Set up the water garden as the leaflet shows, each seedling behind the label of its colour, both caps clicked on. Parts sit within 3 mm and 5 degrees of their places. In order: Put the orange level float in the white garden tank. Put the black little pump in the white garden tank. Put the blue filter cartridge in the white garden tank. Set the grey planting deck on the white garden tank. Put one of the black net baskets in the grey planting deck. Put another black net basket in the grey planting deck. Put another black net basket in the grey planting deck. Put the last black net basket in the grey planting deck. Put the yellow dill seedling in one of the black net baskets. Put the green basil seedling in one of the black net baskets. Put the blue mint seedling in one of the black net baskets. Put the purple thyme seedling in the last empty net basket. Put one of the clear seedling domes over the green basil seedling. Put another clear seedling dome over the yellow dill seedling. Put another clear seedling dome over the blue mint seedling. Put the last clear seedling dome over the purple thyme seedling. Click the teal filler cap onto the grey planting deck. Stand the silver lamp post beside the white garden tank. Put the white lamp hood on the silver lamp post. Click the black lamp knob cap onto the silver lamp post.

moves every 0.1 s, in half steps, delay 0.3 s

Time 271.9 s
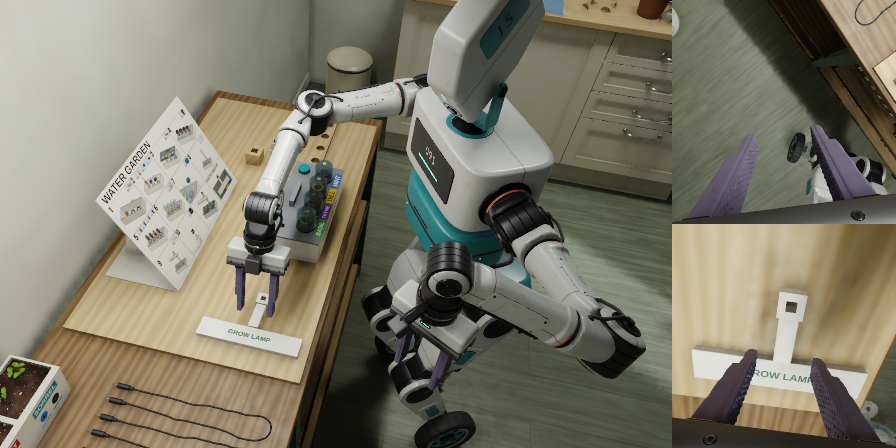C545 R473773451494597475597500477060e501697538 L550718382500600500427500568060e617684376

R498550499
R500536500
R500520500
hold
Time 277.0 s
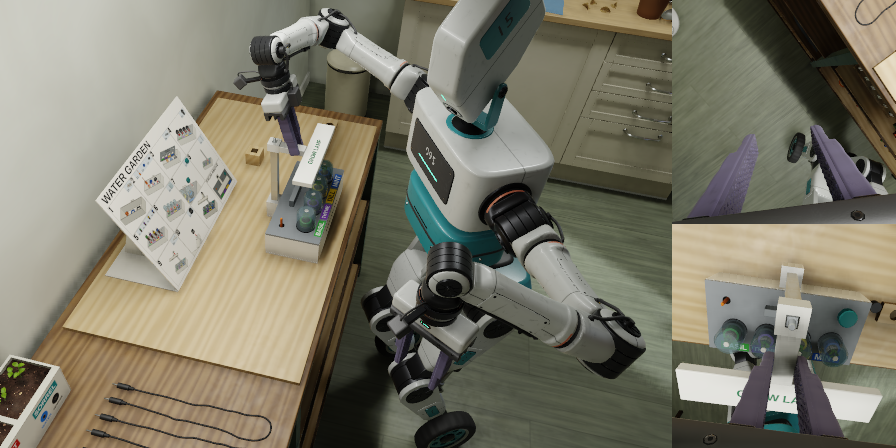C545 R493727540526596494524500597023e510679608 L550718382500600500427500568060e617684376

hold
hold
hold
hold
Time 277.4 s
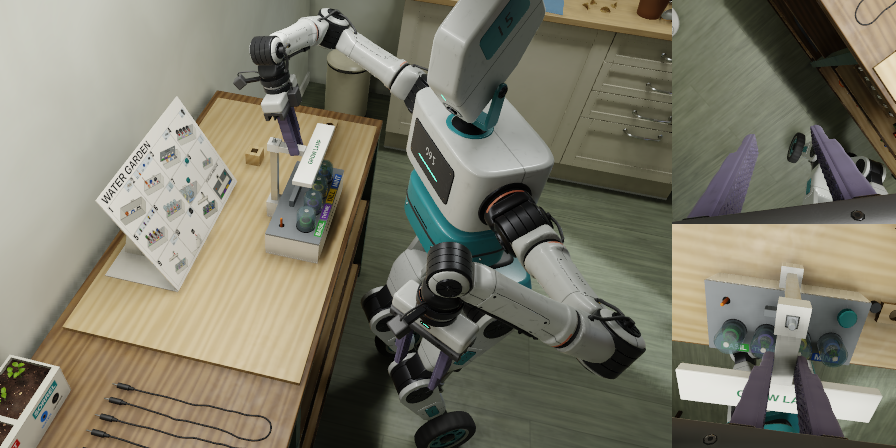C545 R492727540526596494524500597027e510679608 L550718382500600500427500568060e617684376

R502478501
R498458506500504500520
R479450527501530504500e518480516
R464454552504556507500e533484537
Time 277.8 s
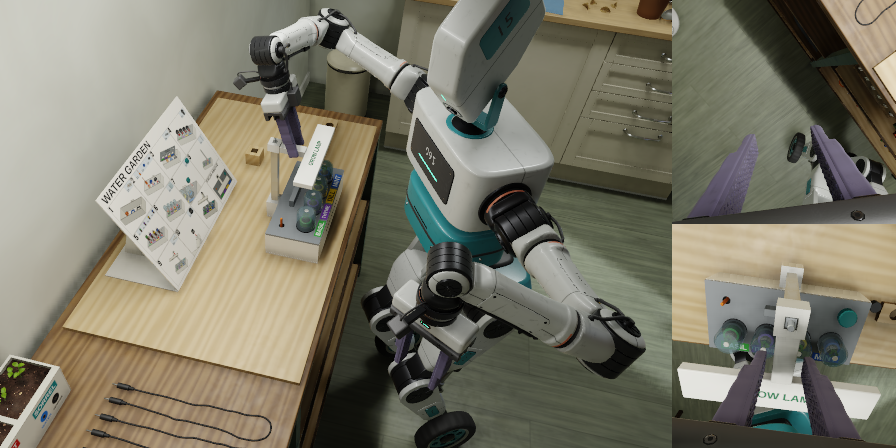C545 R493726540526596494524500597040e510679608 L550718382500600500427500568060e617684376

R461470568506570508500e538496547
R464492571506576508500
R475526570508578509500
R486558569510578507500
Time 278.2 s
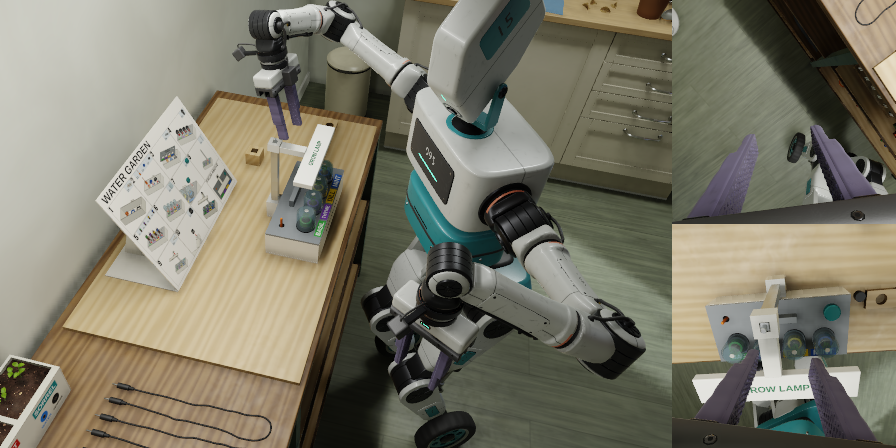C545 R487716548520597489551500586060e514676612 L550718382500600500427500568060e617684376

R498576568511576505500
R511586566511576503500
R523588563511578503500
R533588562510578501500
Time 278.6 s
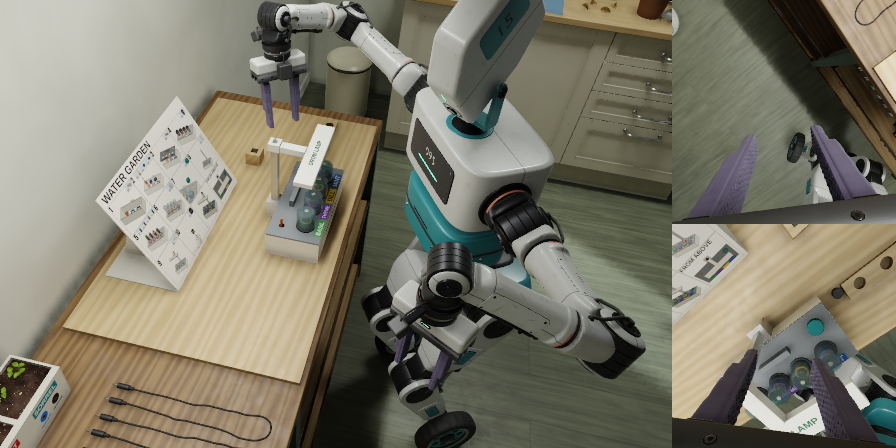C545 R483724564507599487591499543060e524681624 L550718382500600500427500568060e617684376

R545588559511576499500
R552592555511572497500
R546604541507556496500
R536612527505540497500
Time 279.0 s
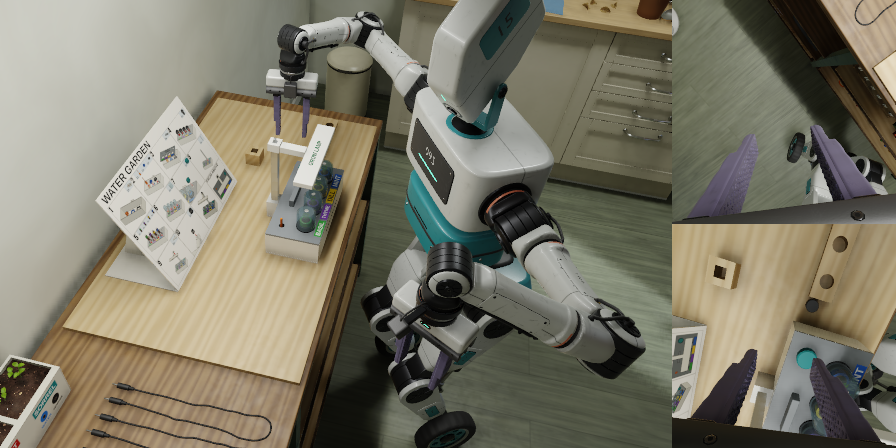C545 R489744578499600493599500485060e536693635 L550718382500600500427500568060e617684376

R526600518502526499500
R519580512502516499500
R508544507
R502514501500502500500
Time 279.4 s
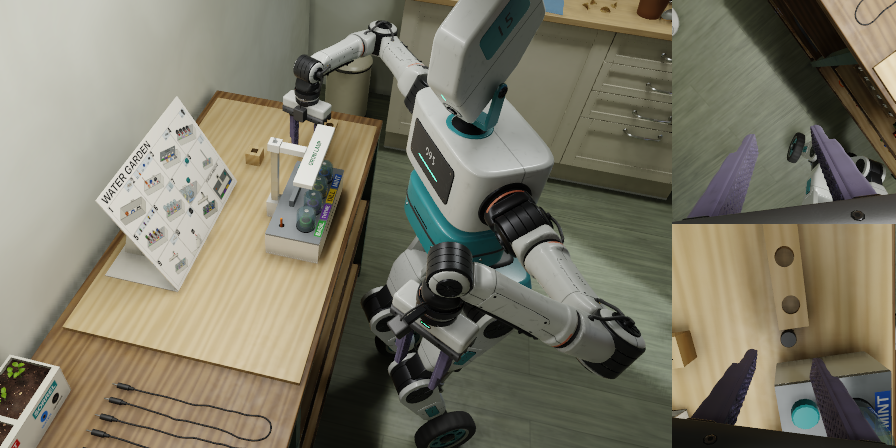C545 R498767586500600499585500448060e549701641 L550718382500600500427500568060e617684376

R500500500
hold
hold
hold
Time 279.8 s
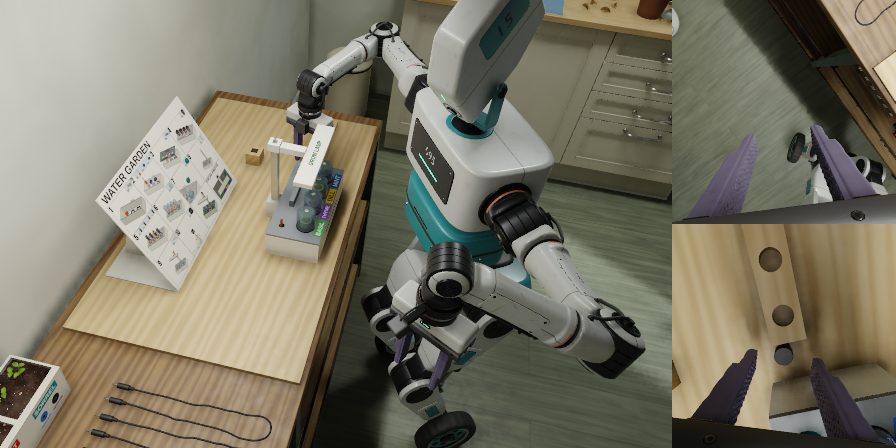C545 R500775587500600499583500444060e551702642 L550718382500600500427500568060e617684376

R500522500
R500542500502500501500
R498542499
R498532499
R500518500
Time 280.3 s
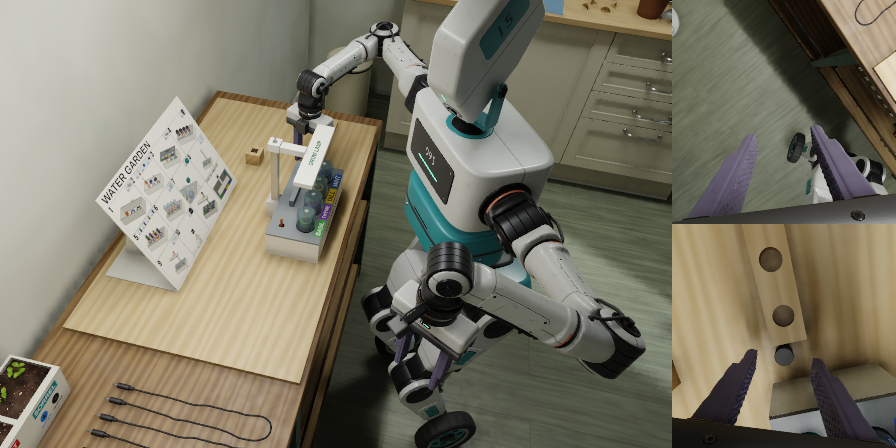C545 R500777587500600499583499444060e551702642 L550718382500600500427500568060e617684376

hold
hold
R501500498500500500460
R500500500500500500460
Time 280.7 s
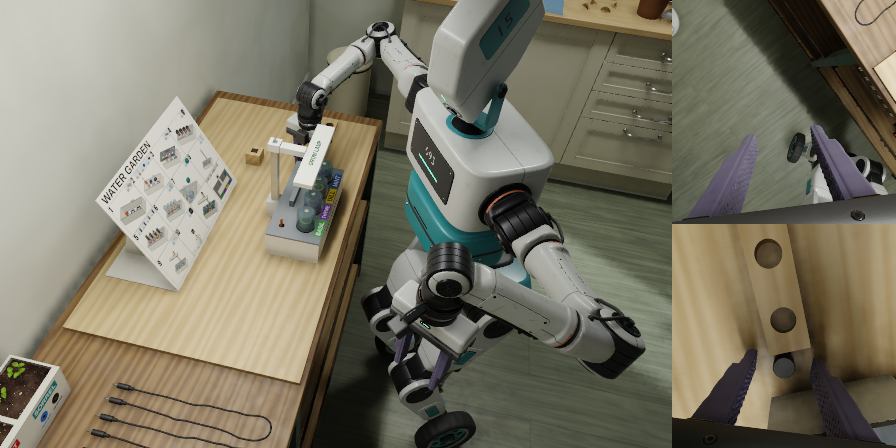C545 R500784587500600500583500444060e549702641 L550718382500600500427500568060e617684376

R500500500500500500460
R500500500500500500469
R508500494499500498500
hold
hold
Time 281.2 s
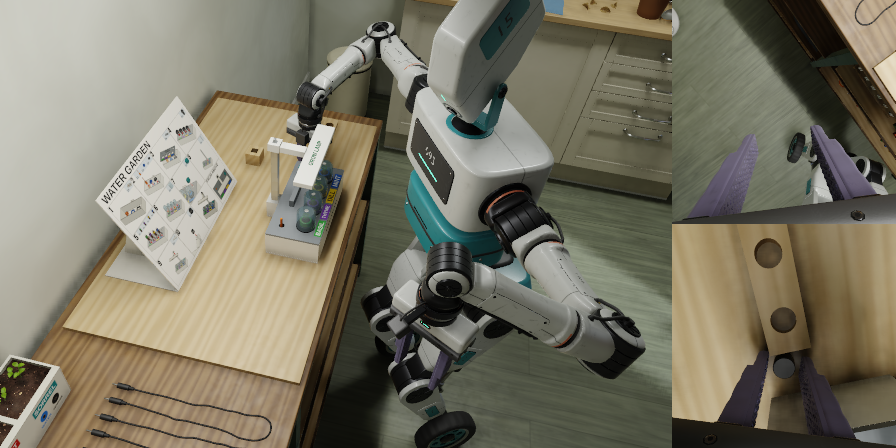C545 R499784588499600501583501444025e549702641 L550718382500600500427500568060e617684376

hold
R510500495
hold
hold
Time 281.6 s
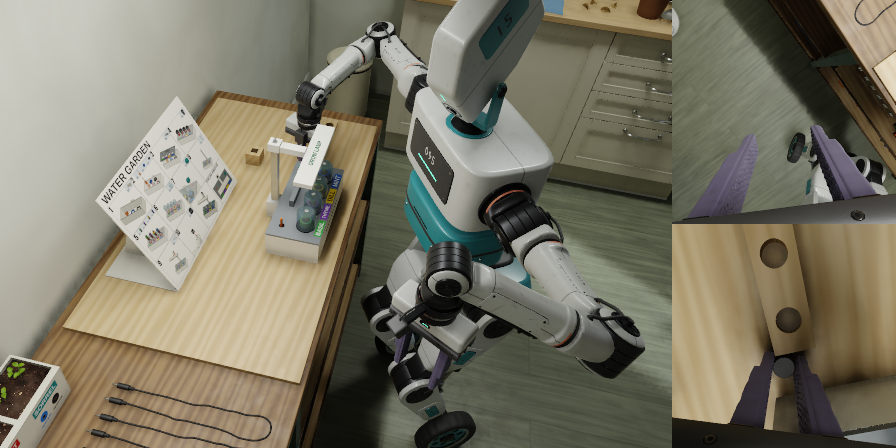C545 R498784588499600501583501444023e549702641 L550718382500600500427500568060e617684377

R509462492
R508420488
R502390486
R493382481
R487384467
R482392449
